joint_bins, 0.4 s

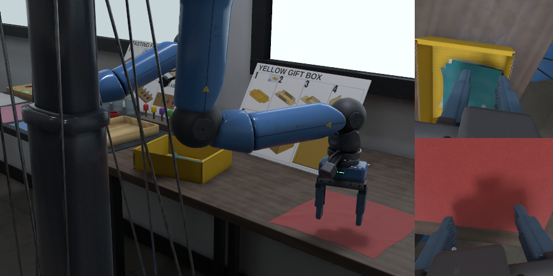R joints 32 -13 108 0 -95 -52, 315 -362 49, 0 0 -100, 35 -94 0, 74. L joints -18 -10 124 6 -106 -60, 365 101 151, 9 -13 -99, -98 -18 -7, 33. Torso joints 757. Base. Camera -687 -894 553, 70 65 -29, 68 -73 1

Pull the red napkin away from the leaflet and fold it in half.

133 140 122 129 122 81 186 92 149 106 124 129 157 98 128 128 128 128
